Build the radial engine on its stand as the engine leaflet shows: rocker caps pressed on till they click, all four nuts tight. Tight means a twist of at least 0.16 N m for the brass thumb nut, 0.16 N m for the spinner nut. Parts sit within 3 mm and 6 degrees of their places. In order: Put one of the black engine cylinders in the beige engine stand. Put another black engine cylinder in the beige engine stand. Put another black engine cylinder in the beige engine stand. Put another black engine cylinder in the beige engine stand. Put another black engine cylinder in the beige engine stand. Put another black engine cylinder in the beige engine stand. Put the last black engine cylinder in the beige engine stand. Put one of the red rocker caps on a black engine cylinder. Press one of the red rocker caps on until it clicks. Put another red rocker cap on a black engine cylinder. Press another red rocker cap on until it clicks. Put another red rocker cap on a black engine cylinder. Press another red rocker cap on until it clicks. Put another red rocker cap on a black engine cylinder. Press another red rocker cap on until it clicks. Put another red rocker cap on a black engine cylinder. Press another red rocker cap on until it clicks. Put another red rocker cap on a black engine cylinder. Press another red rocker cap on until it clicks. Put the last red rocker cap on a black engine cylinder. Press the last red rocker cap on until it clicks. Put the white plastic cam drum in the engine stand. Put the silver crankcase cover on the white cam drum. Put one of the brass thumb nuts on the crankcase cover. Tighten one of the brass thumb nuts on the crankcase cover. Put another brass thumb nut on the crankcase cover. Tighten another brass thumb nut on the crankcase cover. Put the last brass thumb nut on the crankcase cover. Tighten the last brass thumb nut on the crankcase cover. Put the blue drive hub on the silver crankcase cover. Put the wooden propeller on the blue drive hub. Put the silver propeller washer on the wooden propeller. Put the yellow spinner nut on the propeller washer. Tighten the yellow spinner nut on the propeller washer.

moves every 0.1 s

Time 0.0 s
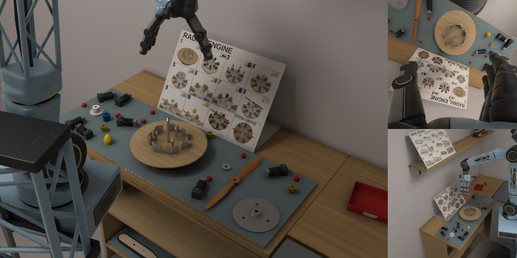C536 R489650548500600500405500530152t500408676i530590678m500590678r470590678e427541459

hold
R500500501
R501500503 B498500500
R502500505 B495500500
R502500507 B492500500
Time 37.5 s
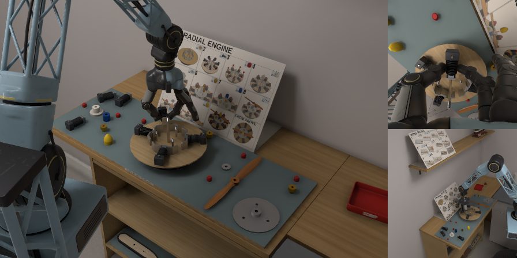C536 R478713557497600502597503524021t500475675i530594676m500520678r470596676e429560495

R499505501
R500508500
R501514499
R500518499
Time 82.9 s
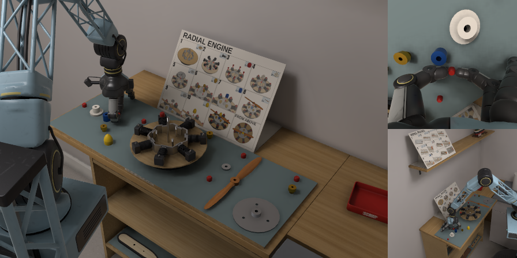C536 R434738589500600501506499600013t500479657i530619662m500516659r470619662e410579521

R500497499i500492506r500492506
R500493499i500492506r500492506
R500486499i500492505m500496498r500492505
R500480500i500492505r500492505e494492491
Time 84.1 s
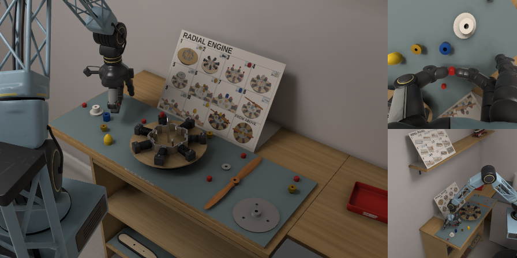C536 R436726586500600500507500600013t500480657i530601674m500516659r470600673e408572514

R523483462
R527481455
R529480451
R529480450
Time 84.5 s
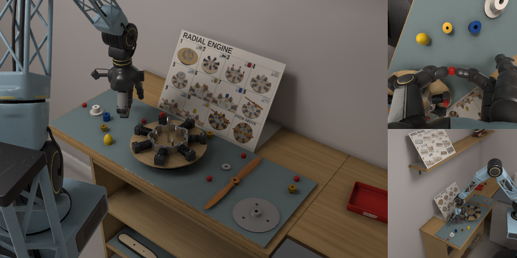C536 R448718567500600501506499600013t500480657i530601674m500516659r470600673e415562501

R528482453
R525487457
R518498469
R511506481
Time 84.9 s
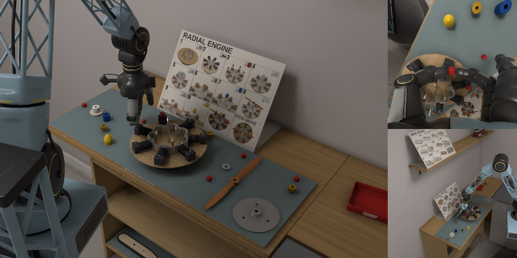C536 R457715551500600501506499600013t500480657i530601674m500516659r470600673e420555489

R505507492
hold
R500500500499500500500
hold
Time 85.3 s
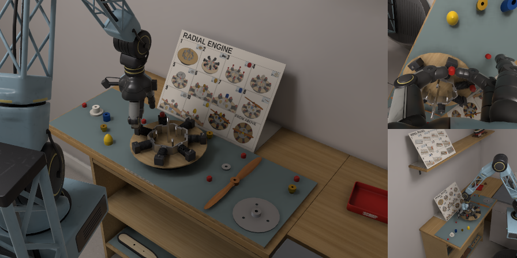C536 R458716550500600500506500600013t500480657i530601674m500516659r470600673e421555490

hold
R500503499498500498500
R500505499497500497500
R499506500
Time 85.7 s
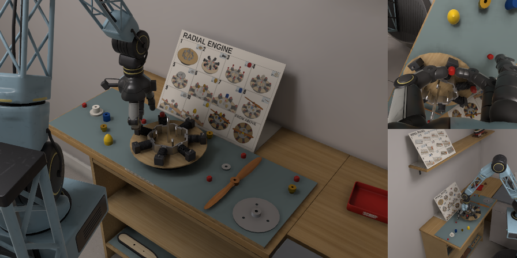C536 R457717550502600497506503600013t500480657i530601674m500516659r470600673e419556491

R500505500t500502500i500499500
R500504500t500501500m500499500
R500505500t500499500i500501500m500501500
R500504500i500501500
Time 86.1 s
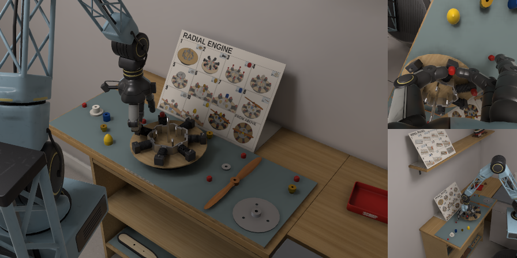C536 R457719550503600497506503600015t500479658i530601674m500517660r470600673e419557493

R500502500m500501500
Rt500498500m500501500
Rt500496500m500503500
R500499500t500496500m500503500
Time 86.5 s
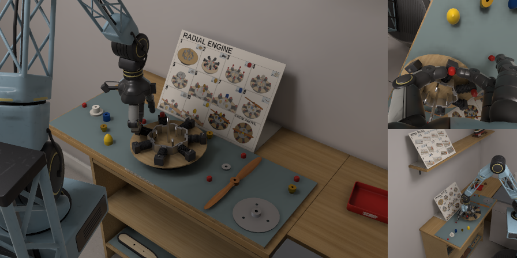C536 R457720550503600497506503600019t500477657i530601674m500519660r470600673e419558494

R500498499t500498500i500505497m500503500r500506497
R500493499502500501500i500511493m500502500r500512493
R500489499503500503500i500515490m500502500r500515491
R501488502i500515489r500514491
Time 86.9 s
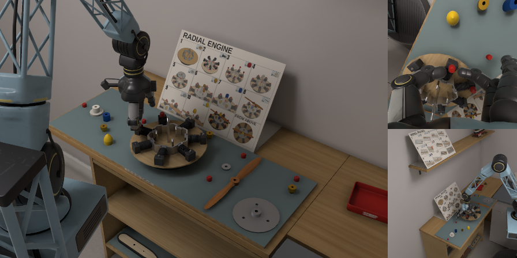C536 R457716550500600500506500600023t500475657i530613666m500521660r470613666e420556490

R502491507i500512491r500512491
R500495513i500509493r500508493
R500499513e496504508
R501503509r500503497
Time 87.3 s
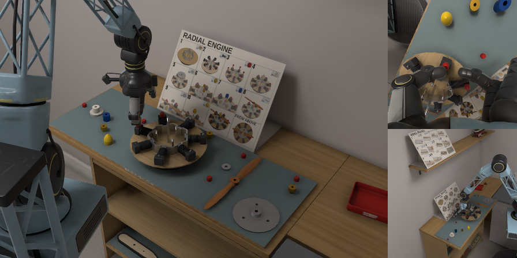C536 R458715554500600500506500600023t500475657i530624658m500522660r470623658e420556491

R501506505i500501499
R501508502
R500508500
R500508500t500500501
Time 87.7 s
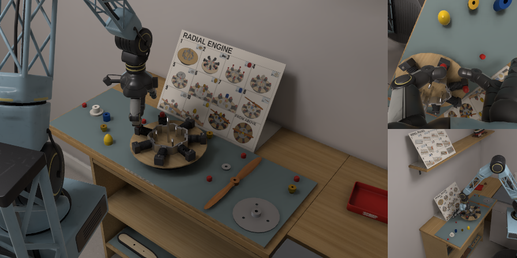C536 R458717555500600499506501600023t500476656i530625657m500522660r470624657e420558494

R500509500t500500502
R500509500t500499503
R500507501t500499504
R500502501t500499505
R500497500t500498506
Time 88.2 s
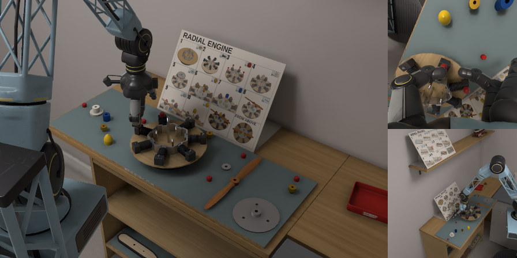C536 R458717555500600499506501600022t500476656i530625657m500522660r470624657e420558494

R500492498
R500489494
R500487488t500500499
R499489485
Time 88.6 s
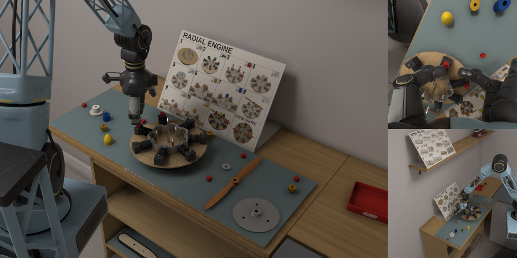C536 R458713553500600500506500600024t500475660i530625657m500522660r470624657e420555489

R499493490t500501498
hold
R500500500
hold
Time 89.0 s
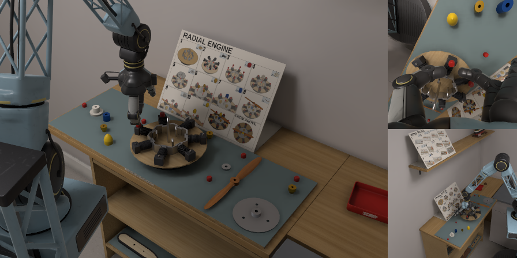C536 R457711550500600500506500600023t500476658i530625657m500522660r470624657e419554486

R499499501t500498499m500502500
R494496506500502500500
R487494513500504500500t500498500
R476498523500507500500
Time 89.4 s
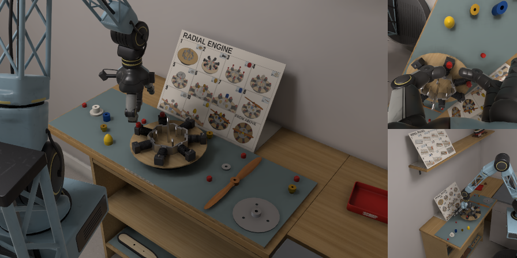C536 R455710553500600500509500600026t500474658i530625657m500524660r470624657e418554486

R467506532500509500500
R462512539500510500500
R460514540500511500500e475517529
R459514540501512500500
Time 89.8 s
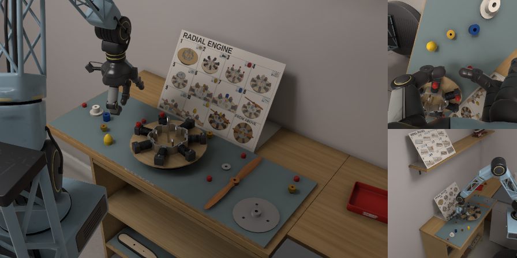C536 R440714568500600499524501597027t500474658i530625657m500524660r470624657e409559497

R458514541501512500500
R458514541501512500500
R459514541501511500500
R459514540501511500500
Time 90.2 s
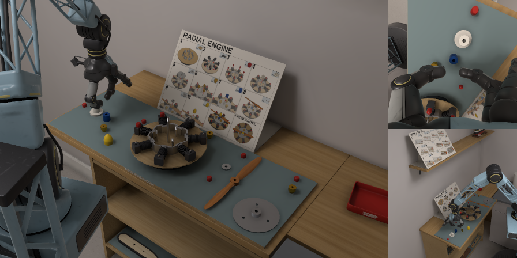C536 R422720585500600499541500591027t500474658i530625657m500524660r470624657e398568508

R460514540501511500500
R462514537501511501500
R466513533501510501500e476524519
R475510525501507500500e481519514
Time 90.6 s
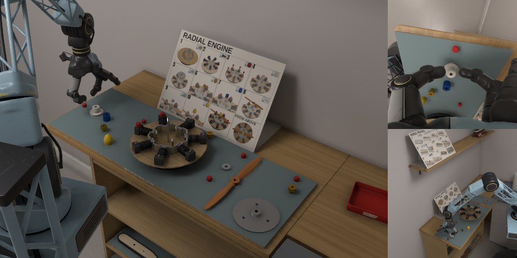C536 R406725601500600499555501583027t500474658i530625657m500524660r470624657e387579517

R483508517501505500500e488513509
R492504508
R498501502
hold
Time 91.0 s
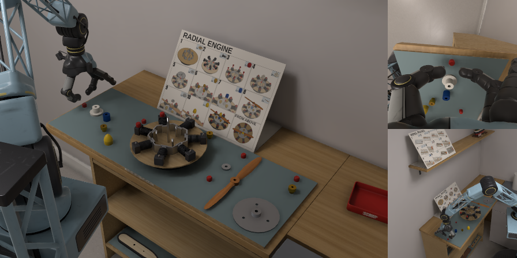C536 R401728605500600500559500581027t500474658i530625657m500524660r470624657e384583520

hold
R500511500
R500521499t500503500m500498500
R500526500t500506500m500495500
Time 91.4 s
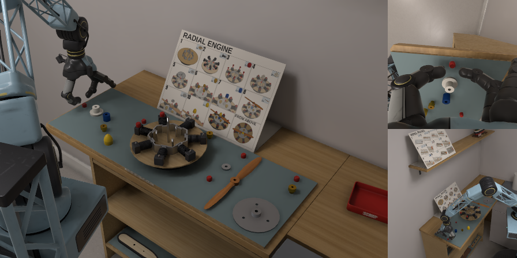C536 R401732605500600500559500581026t500474658i530625657m500524660r470624657e384585522

R501521500
R501512499m500495500
R500504500t500503500m500495500
Rm500495500
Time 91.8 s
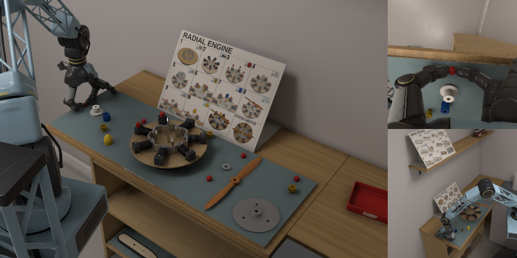C536 R401738605500600500559500581015t500480658i530625657m500518660r470624657e384588525

Rt500498500m500499500
Rt500500499i500497502m500498498r500498502
Rt500501499i500493506m500496498r500495505
Rt500502499i500493506m500497498r500493506
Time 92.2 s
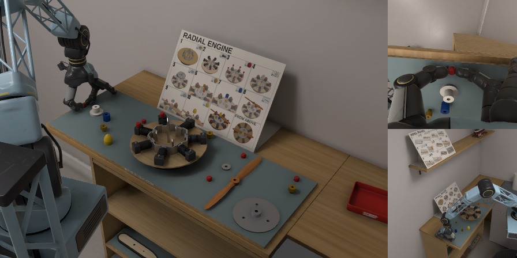C536 R401738605500600500559500581014t500479657i530622659m500516659r470623658e384588525

Rt500503499i500492506m500496499r500492506
R500499500i500492506r500492506
R500497499i500492506r500492506
R500493499i500492505r500492506
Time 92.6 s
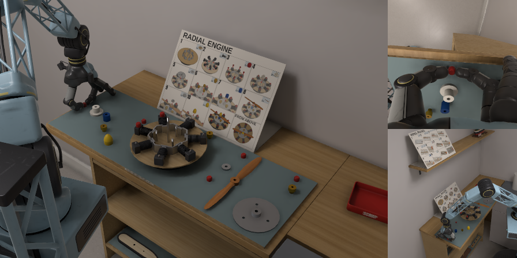C536 R401737605500600500559500581013t500480657i530612667m500516660r470616664e384587524

R500486500t500503499i500492505m500496498r500492505
R501480500i500494504r500492505
R501478500i500494503r500492505
R501482500r500492505
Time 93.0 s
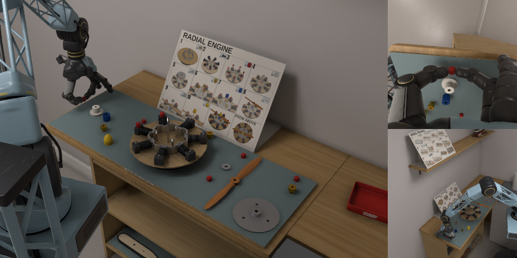C536 R401730605500600500559500581013t500480657i530604672m500516660r470606670e384584521

R500489500
hold
hold
hold
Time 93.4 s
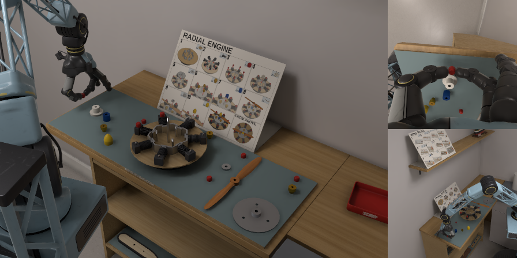C536 R401727605500600500559500581013t500480657i530601673m500516660r470601674e384582520

R509498488500495500500
R518495475500488500500
R527491463500483500500
R531490456500479500500
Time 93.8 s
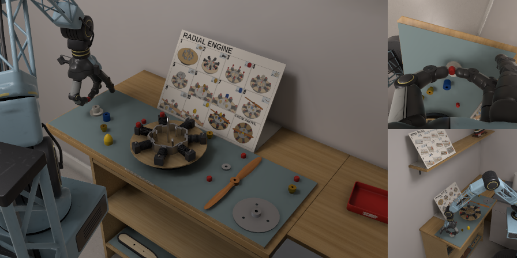C536 R409725594500600500542500591013t500480657i530601673m500516659r470601674e390576515

R534490453500477500500e528472474
R535489451499477500500e528474473
R535489451499477500500e529475472
R535490451499477500500e529477471
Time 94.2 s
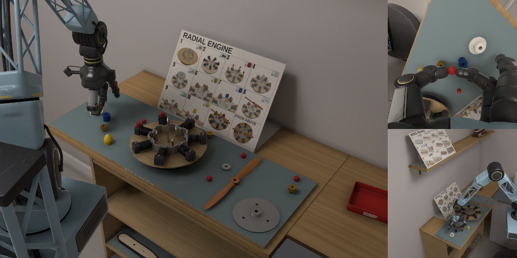C536 R424721573500600501509499600013t500480658i530601673m500516659r470601674e402564503

R535490451499477500500e528479471
R535490451499477500500
R535490451499477500500
R535490451499477500500
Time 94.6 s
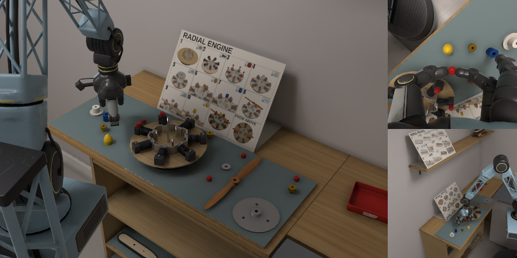C536 R437717555500600501479499598013t500480658i530601673m500516659r470601674e415555489

R535490451499477500500
R534490452499477500500
R533493454499478499500
R529498460499481499500
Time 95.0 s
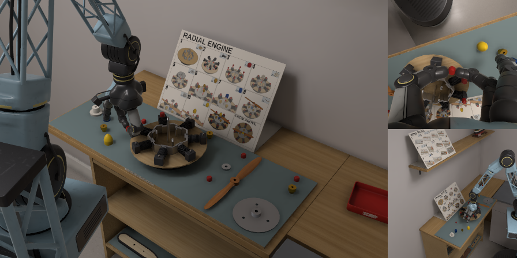C536 R453713533500600501444499583013t500480658i530601673m500516659r470601674e424549475

R520505471499486500500
R512510483499492500500
R506508493
R502503498499499499500
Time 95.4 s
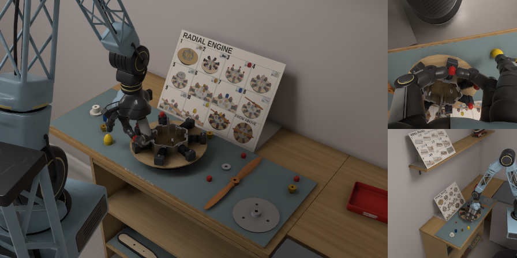C536 R458716526499600501436499577013t500480658i530601673m500516659r470601674e428549473

R500500500
hold
hold
R500502500499500497500
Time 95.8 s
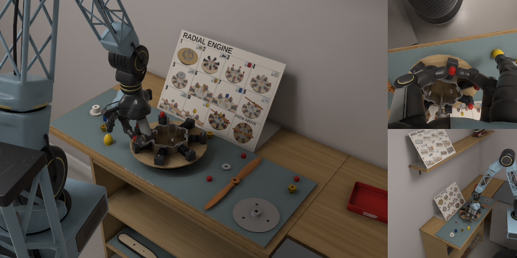C536 R458716526500600500435500576013t500480658i530601673m500516659r470601674e428549473

R499505500498500494500
R499505501498500495500
R500504501t500502499i500499501m500497499
R501504500t500501500i500499500m500499500
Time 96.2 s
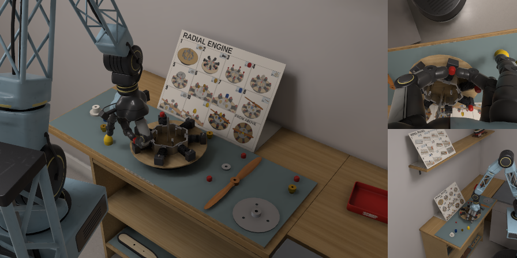C536 R458718526506600498436505576013t500480658i530601673m500516660r470601674e425550476

R500505500t500499500i500500499m500501500
R499504500i500501500
R500503500t500499500i500501500
Rt500498500m500501500
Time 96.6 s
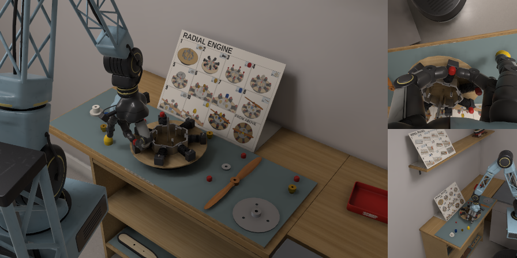C536 R458720526506600498436505576015t500479658i530601673m500517659r470601674e425550478

R500500500t500496500m500503500
R500499500t500495500m500505500
R501498499t500497500
R501493499501500503500t500499500i500510494r500510494
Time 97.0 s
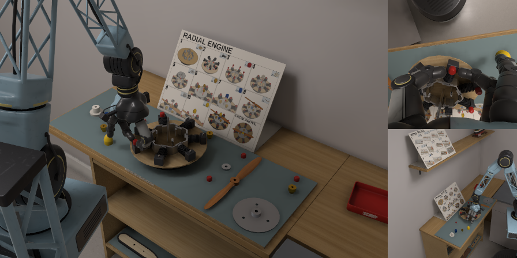C536 R458719526505600498436505576023t500475658i530601673m500521659r470601674e425550478

R500489499502500506500t500501500i500516490r500516490
R498488502502500505500i500518488r500516489
R495491506i500513491r500513490
R492495510i500509493r500509493
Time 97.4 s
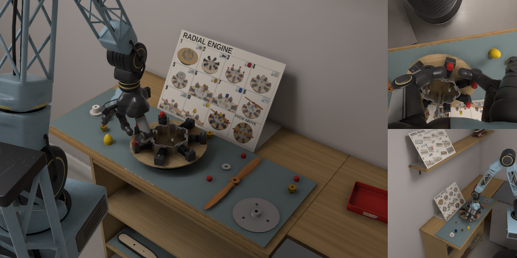C536 R456715528500600500435500576023t500476658i530621660m500522659r470619661e427548472

R492499510r500506495
R494503507i500502498r500503497
R497506504
R499508501i500502498
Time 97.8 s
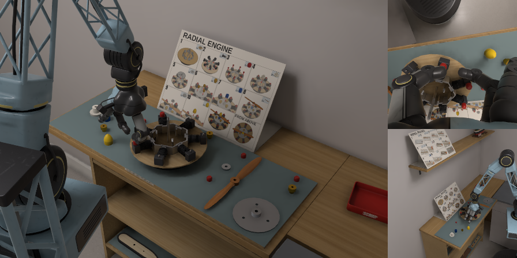C536 R454716531500600500435500576023t500476658i530622659m500522659r470620661e426549475

R500508500i500503497r500503497
R499508500m500500501r500503497
R499509501t500499502r500503497
R499509501t500498503i500504496r500506495
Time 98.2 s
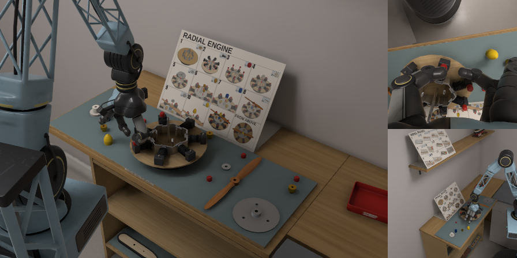C536 R454717530501600499436501576022t500477655i530622659m500522660r470618663e427550477

R499507501t500498505
R499502501r500508493
R499497500t500498506r500503497
R501492498
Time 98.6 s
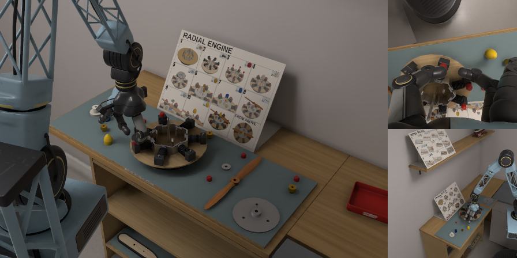C536 R454716530501600500435501576023t500476659i530622659m500522660r470624657e426549476

R504489495t500498504
R508487491t500499500
R510489489t500501498
R507494491
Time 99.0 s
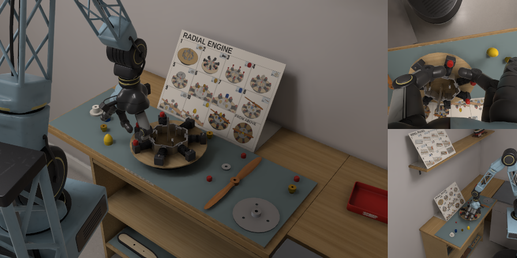C536 R457711527500600500435500576024t500475659i530622659m500522660r470624657e426547470

Rt500501498
R500500500
hold
R501498500t500498500m500502500
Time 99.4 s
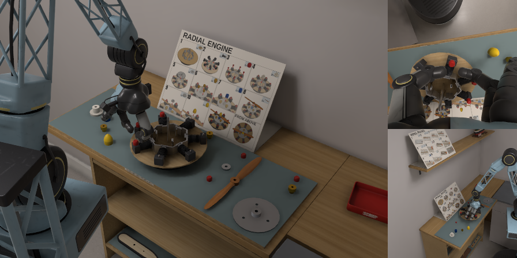C536 R457711526500600500435500576023t500476658i530622659m500522660r470624657e426547469

R503490499500502500500
R508482497500506500500
R523481491500516500500
R538485486500527500500
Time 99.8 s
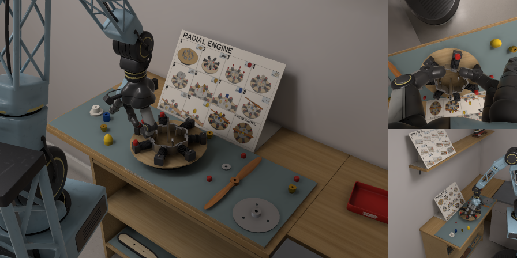C536 R462705525500600500444500583027t500474658i530622659m500524660r470625657e426545463

R549492483500535500500
R554498481499538500500
R555502480499539500500e513506515
R556503481500539500500
